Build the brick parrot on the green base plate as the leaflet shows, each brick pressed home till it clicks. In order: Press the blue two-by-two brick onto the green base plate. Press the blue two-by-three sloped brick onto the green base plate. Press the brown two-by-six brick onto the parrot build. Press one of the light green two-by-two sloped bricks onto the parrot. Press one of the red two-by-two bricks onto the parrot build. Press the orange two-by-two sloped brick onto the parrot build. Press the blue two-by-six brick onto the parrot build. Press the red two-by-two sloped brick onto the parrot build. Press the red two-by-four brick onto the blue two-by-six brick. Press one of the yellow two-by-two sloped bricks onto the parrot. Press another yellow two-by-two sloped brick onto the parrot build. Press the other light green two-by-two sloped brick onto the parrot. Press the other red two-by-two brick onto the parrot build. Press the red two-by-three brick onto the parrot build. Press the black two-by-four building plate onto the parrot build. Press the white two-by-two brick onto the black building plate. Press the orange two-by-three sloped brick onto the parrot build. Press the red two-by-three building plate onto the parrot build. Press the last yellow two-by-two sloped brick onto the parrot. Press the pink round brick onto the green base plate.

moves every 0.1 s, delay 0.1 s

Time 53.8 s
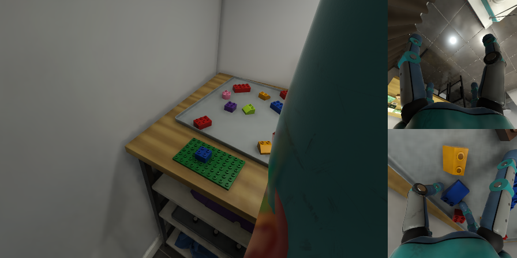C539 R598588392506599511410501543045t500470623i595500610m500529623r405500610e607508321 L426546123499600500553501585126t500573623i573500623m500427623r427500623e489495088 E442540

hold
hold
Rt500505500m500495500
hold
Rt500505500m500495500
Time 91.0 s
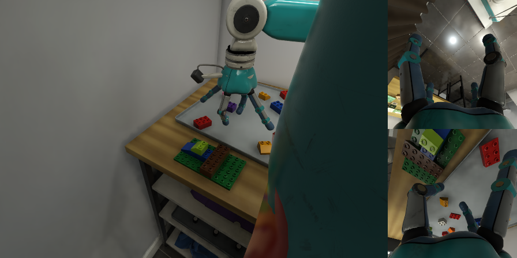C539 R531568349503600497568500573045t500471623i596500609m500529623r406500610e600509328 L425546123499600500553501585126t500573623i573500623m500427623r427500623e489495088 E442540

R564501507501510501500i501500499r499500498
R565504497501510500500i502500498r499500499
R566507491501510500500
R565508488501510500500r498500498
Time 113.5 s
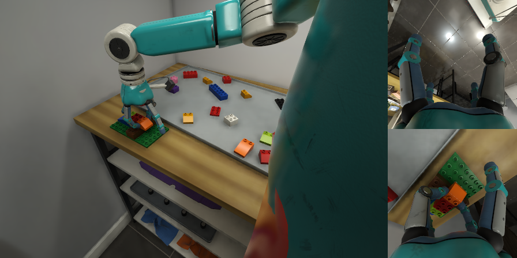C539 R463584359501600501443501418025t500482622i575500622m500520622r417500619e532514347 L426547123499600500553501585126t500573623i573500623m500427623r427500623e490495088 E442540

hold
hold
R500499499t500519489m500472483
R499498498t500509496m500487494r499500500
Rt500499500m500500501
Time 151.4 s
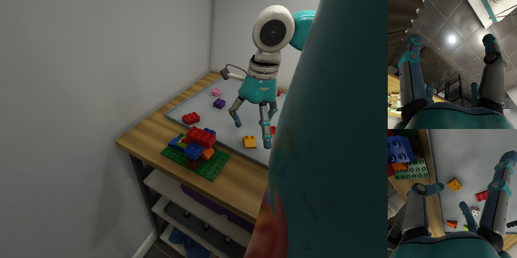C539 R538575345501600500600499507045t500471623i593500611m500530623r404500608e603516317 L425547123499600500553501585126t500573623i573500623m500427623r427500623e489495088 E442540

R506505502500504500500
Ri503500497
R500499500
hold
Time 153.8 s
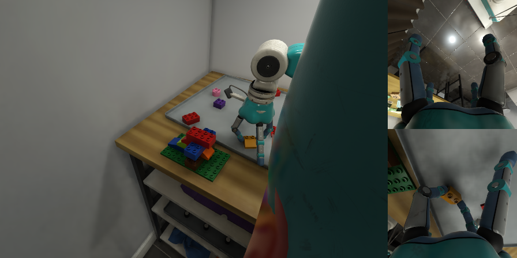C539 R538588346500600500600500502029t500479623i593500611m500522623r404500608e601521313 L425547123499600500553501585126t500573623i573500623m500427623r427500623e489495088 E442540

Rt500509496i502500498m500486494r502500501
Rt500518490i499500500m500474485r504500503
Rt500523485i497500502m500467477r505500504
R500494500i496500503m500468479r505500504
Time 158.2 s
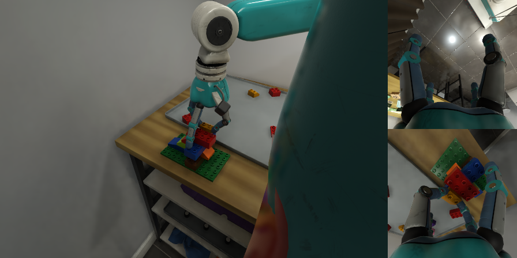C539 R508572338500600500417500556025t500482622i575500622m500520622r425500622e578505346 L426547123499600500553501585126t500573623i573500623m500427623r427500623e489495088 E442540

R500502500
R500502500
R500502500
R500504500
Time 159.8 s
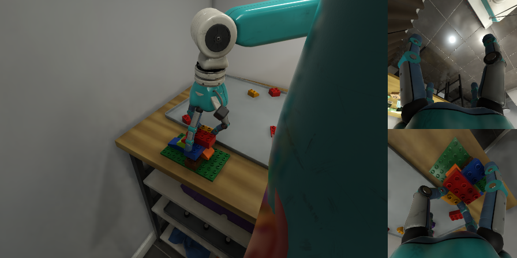C539 R508574338500600500417500556025t500481622i575500622m500520622r425500622e578506346 L425547123499600500553501585126t500573623i573500623m500427623r427500623e489495088 E442540

R500498502t500503499m500496499
R500497502t500499500m500501500
R500497501t500498500m500502500
R500496500t500497500m500503500
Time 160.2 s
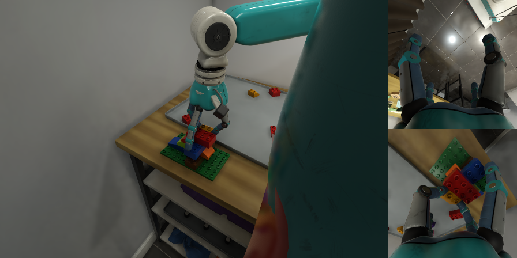C539 R508573339500600500417500556030t500479622i575500622m500522622r425500622e578506346 L426547123499600500553501585126t500573623i573500623m500427623r427500623e489495088 E442540

R500494499t500494500i504500498m500505500r496500498
R500486499t500494500i512500494m500506500r490500495
R502479501500501500500t500495501i512500494r485500491
R511474515500503500500i511500493m500504501r486500492
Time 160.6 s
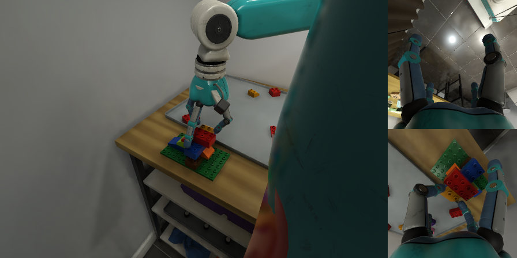C539 R508568339500600500418500557041t500472623i585500617m500527622r416500617e579503347 L426547123499600500553501585126t500573623i573500623m500427623r427500623e489495088 E442540

R523474530500505500500i506500495r491500494
R531480543499506501500t500499500i504500497r493500495
R535489551499507501500i505500496
R537495555499508501500
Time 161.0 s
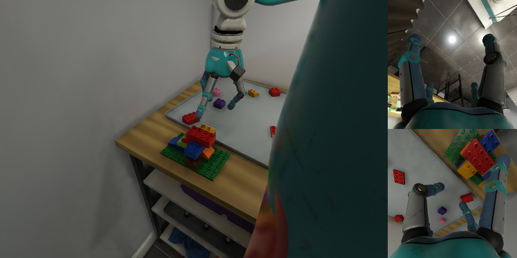C539 R520560356499600499423500564045t500471623i590500614m500529623r407500611e589486348 L425547123499600500553501585126t500573623i573500623m500427623r427500623e489495088 E442540

R537499556499509501500r497500497
R537506555499509501500i503500497
R536513554500508501500i503500497
R536518553500508501500r497500497
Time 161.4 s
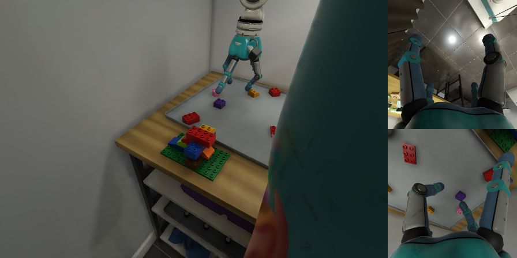C539 R536563379497600497431500573045t500471623i591500613m500529623r406500611e593481346 L425547123499600500553501585126t500573623i573500623m500427623r427500623e489495088 E442540

R535520552500508501500i503500498
R533520550500507501500r497500497
R531518546500507501500i503500497r497500497
R527516539500506500500i504500496
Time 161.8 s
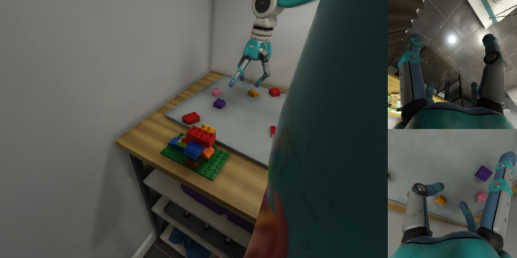C539 R550571401495600497440500580045t500471623i593500612m500529623r406500610e589490347 L425547123499600500553501585126t500573623i573500623m500427623r427500623e489495088 E442540

R521513531500505500500
R515509522500503500500
R510505514500502500500
R506502507
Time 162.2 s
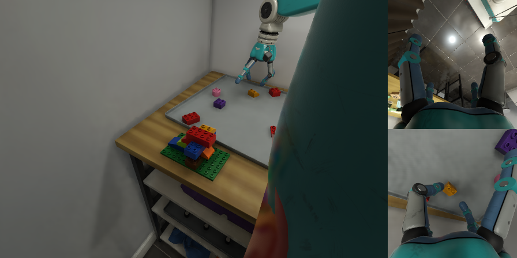C539 R557576411494600496444500583045t500471623i596500608m500529623r406500610e581496349 L426547123499600500553501585126t500573623i573500623m500427623r427500623e489495088 E442540

hold
R500499501
hold
hold
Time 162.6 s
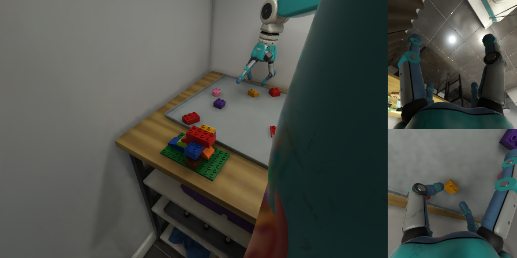C539 R558576412495600496444500583045t500471623i596500608m500529623r406500610e580497349 L426547123499600500553501585126t500573623i573500623m500427623r427500623e489495088 E442540

R500507501500502499500
R500515502
R499521502501502499500
R499522502
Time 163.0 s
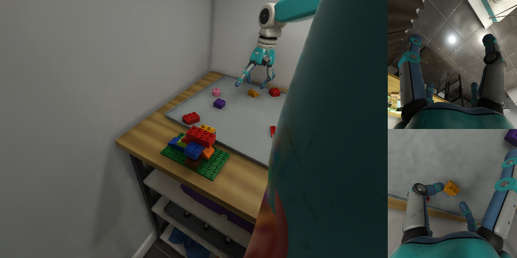C539 R557582412496600497446500584045t500471623i596500608m500529623r406500610e577501349 L425547123499600500553501585126t500573623i573500623m500427623r427500623e489495088 E442540

R500517501
R501511500
R501506500
R500502500
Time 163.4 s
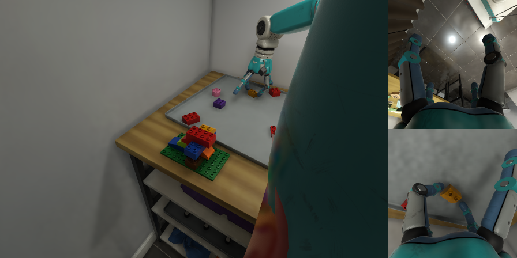C539 R558588413496600497447500585045t500471623i596500608m500529623r406500610e572504349 L425547123499600500553501585126t500573623i573500623m500427623r427500623e489495088 E442540

hold
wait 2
Rt500505500m500495500r498500498
hold
Rt500505500m500495500
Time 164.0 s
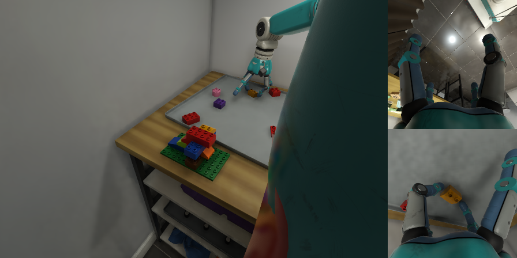C539 R557588413496600497447500585041t500473623i596500608m500528623r406500611e572504349 L426547123499600500553501585126t500573623i573500623m500427623r427500623e489495088 E442540

Rt500505500m500494500
Rt500505500m500495500
Rt500505500m500494500
Rt500505500m500494500
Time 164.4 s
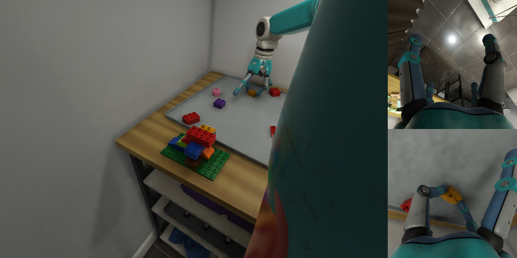C539 R557588413496600497447500585029t500479623i596500608m500522624r406500611e572504349 L426547123499600500553501585126t500573623i573500623m500427623r427500623e489495088 E442540

Rt500509496i499500502m500486494r498500498
Rt500518490i497500503m500474484r501500501
Rt500524484i495500504m500465475r503500503
R500494500i495500504m500467477r505500504
R500484500t500525485i495500504m500466477r505500504
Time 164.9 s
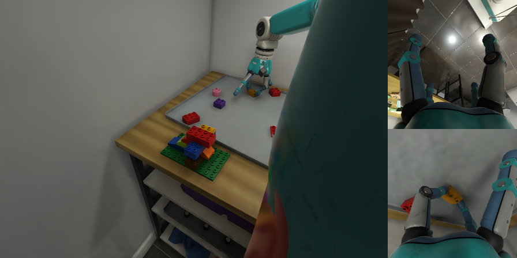C539 R557588413496600497447500585025t500481623i593500611m500519623r409500613e573504349 L426547123499600500553501585126t500573623i573500623m500427623r427500623e489495088 E442540

R497472497500495500500t500524486i495500504r505500503
R490462491500487500500i494500504r504500503
R480462482500475500500
R471472474500464500500i494500504m500466476r504500502
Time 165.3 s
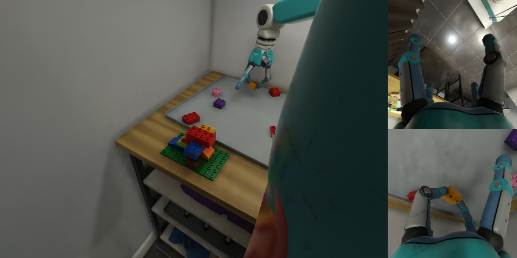C539 R554575410497600497436500577025t500481622i587500616m500520623r414500617e583495349 L425547123499600499553501585126t500573623i573500623m500427623r427500623e489495088 E442540

R466482470500458500500i494500503r501500501
R465485469499456500500
R465486468499455500500i494500503r502500501
R465486469500456500500i495500503r501500501e496491505
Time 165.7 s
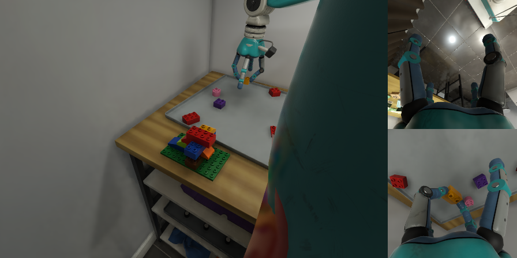C539 R540568397499600495403500525025t500481622i580500619m500520623r415500618e586490349 L425547123499600499553501585126t500573623i573500623m500427623r427500623e489495088 E442540

R464487469500456500500e493492506
R465487469500456500500r501500500
R465487469499456500500r499500500
R465487469499456500500r500500499
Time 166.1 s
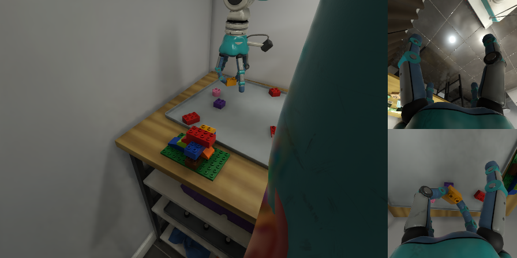C539 R525563384503600496408501460025t500481622i576500622m500520623r418500619e582487351 L425547123499600500553501585126t500573623i573500623m500427623r427500623e489495088 E442540

R466487468500456500500r502500501
R467488467500456500500
R470490465499456500500r505500502
R475493462499456500500
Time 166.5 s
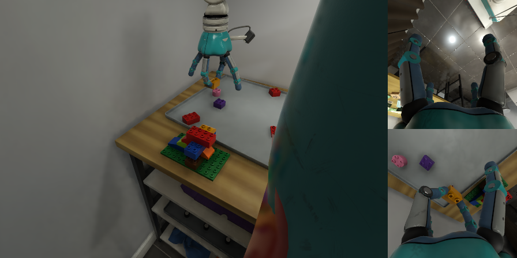C539 R510558370505600498452501412025t500481622i576500622m500520623r419500620e575489354 L426547123499600500553501585126t500573623i573500623m500427623r427500623e489495088 E442540

R482497458500456500500
R488500454500456500500r503500501
R491502452500456500500
R492504451500456500500
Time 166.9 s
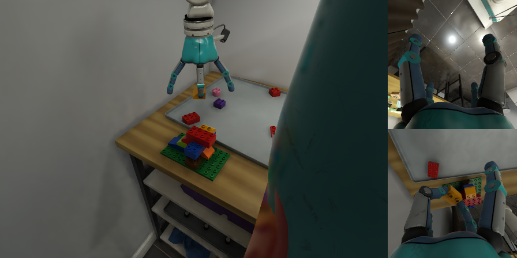C539 R503557352506600501517500401025t500481622i576500622m500520623r424500621e570492355 L426547123499600500553501585126t500573623i573500623m500427623r427500623e489495088 E442540

R493504453500458500500
R493504456499461500500
R495507463499468500500
R496513472500475500500
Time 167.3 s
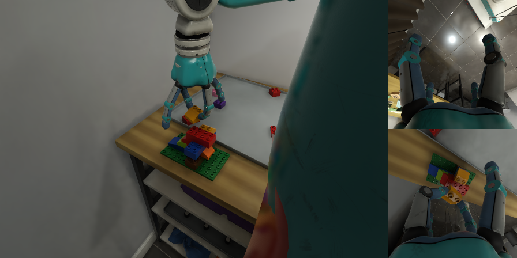C539 R500559332504600504570500428025t500481622i576500622m500520623r425500621e564497355 L426547123499600500553501585126t500573623i573500623m500427623r427500623e489495088 E442540

R497515483500484500500
R499514492
R500510498500499500500
R501505500
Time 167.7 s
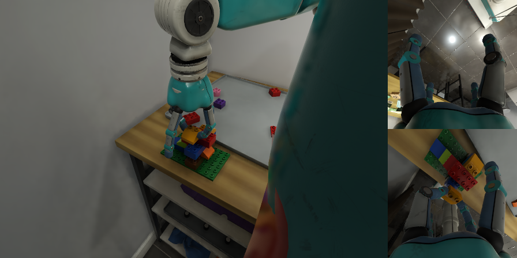C539 R499565326504600505582500443025t500481622i576500622m500520623r425500622e562502353 L426547123499600500553501585126t500573623i573500623m500427623r427500623e489495088 E442540

R500501501
hold
hold
R500499500
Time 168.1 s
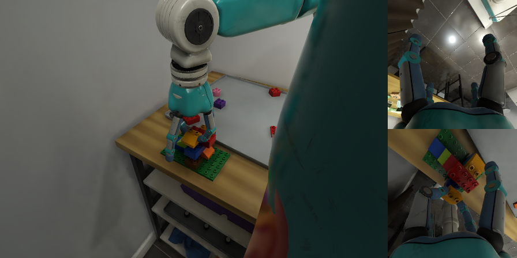C539 R499567326504600505582500443025t500481622i576500622m500520623r425500622e562502353 L426547123499600500553501585126t500573623i573500623m500427623r427500623e489495088 E442540

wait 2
R501500501500499500500
R501501503
R502502503500499499500
R501503502
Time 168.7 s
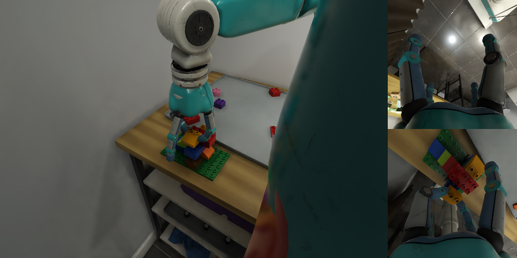C539 R500567327504600505583499444025t500481622i576500622m500520623r425500622e562502353 L426547123499600500553501585126t500573623i573500623m500427623r427500623e489495088 E442540

R501504501
R501505501
R501504501
R501504501
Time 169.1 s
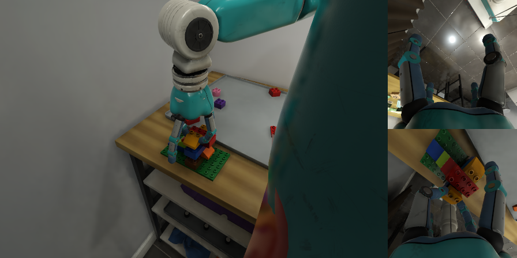C539 R500570327504600505583499444025t500481622i576500622m500520623r425500622e563503353 L426547123499600500553501585126t500573623i573500623m500427623r427500623e489495088 E442540

R501503501
R501503501
R501502500
R501502500
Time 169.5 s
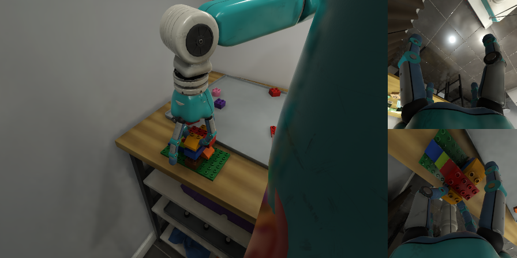C539 R500571328504600505583499444025t500481622i576500622m500520623r425500622e563503353 L426547123499600500553501585126t500573623i573500623m500427623r427500623e489495088 E442540

R500502500
R500502500
R500502500
R500503500
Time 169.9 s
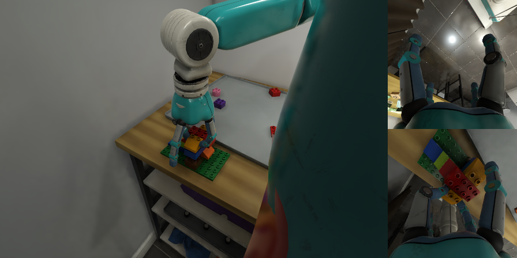C539 R500572328504600505583499444025t500481622i576500622m500520623r425500622e563504352 L426547123499600500553501585126t500573623i573500623m500427623r427500623e489495088 E442540

R500505500
R500507500
R500508500
R500508500
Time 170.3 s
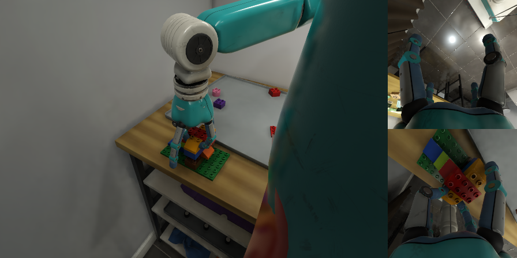C539 R500574328504600505583499444025t500482622i576500622m500520623r425500622e563504352 L425547123499600500553501585126t500573623i573500623m500427623r427500623e489495088 E442540

R500510500499500500500
R500499501500500500500
R501498501
hold
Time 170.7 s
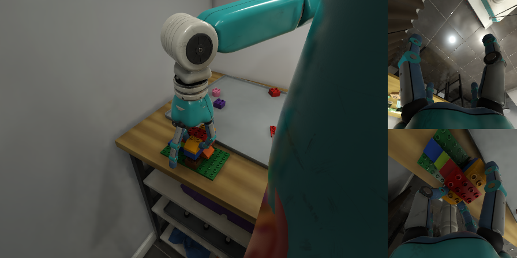C539 R500574328504600505583500444025t500482622i576500622m500520622r425500622e563504352 L426547123499600500553501585126t500573623i573500623m500427623r427500623e489495088 E442540

hold
hold
hold
R500500499499500500500
Re506512493
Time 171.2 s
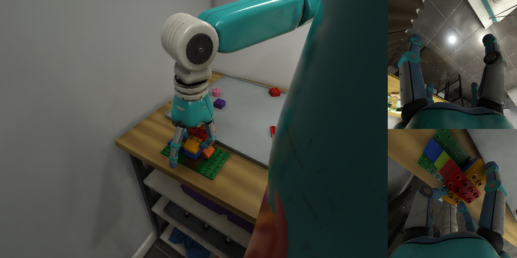C539 R500574328504600505583500444025t500482622i576500622m500520622r425500622e563504352 L426547123499600500553501585126t500573623i573500623m500427623r427500623e489495088 E442540

R501500499e511524484
Re512530478
Re510532475
Re508533473
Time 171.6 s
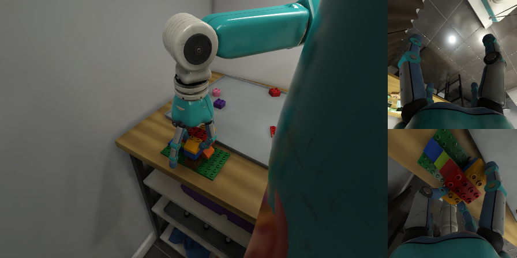C539 R500574328504600505583500444025t500481622i576500622m500520622r425500622e567515344 L426547123499600499553501585126t500573623i573500623m500427623r427500623e489495088 E442540

Re506532471
Re504531469
Re502531466
Re499529465
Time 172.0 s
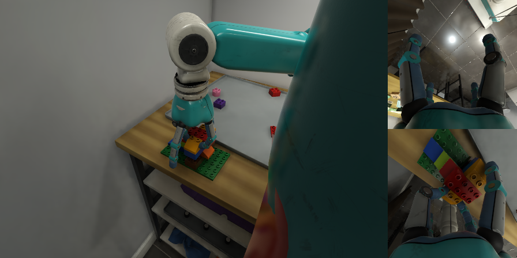C539 R500573328504600505583500444025t500482622i576500622m500520622r425500622e569528332 L425547123499600500553501585126t500573623i573500623m500427623r427500623e489495088 E442540

Re498521473
R501501500
hold
hold
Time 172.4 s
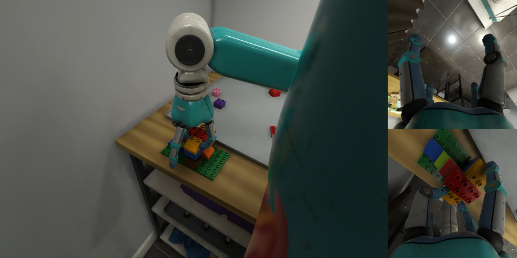C539 R500574328504600505583500444025t500482622i576500622m500520622r425500622e569534325 L425547123499600500553501585126t500573623i573500623m500427623r427500623e489495088 E442540

R500499499t500515493m500478489
Rt500503499m500496499e499497505
R500498499t500499500m500501500
R500497500t500498500m500502500e500493509
R500496500t500497499m500503499e500492510
